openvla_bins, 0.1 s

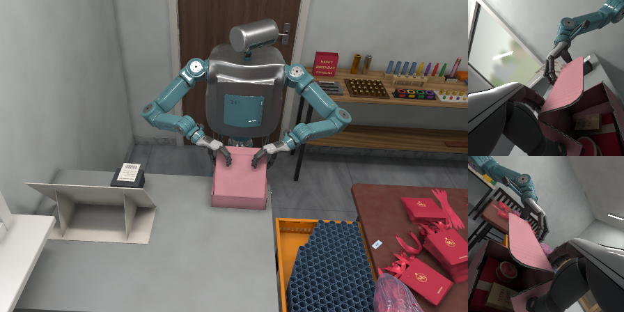R -52 28 1669, 34 85 40, 77 -1 -63, 60, tips 14 9 124, 21 84 125, 4 84 125. L 117 39 1669, -45 80 40, 77 11 63, 65, tips 14 -7 124, 21 -87 125, 4 -87 125. Base. Camera 2041, 5 -76 -64

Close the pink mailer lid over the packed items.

128 130 133 131 129 132 159 128 128 128 128 129 128 128 128 128 128 131 134 129 129 123 168 128 128 128 128 128 128 128 128 128 128 128 128
